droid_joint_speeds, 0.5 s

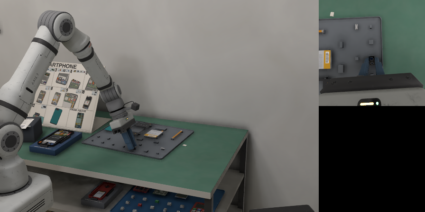R joints 14 34 112 -41 35 -70, 539 -206 821, 0 -39 -92, -100 -1 0, 17. Torso joints 432. Base. Camera -952 -996 1539, 87 39 -31, 41 -91 -1

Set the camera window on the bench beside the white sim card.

[0.00, -0.03, 0.00, 0.03, 0.03, -0.04, 0.87, 0.000, 0.000, 0.000, 0.000]
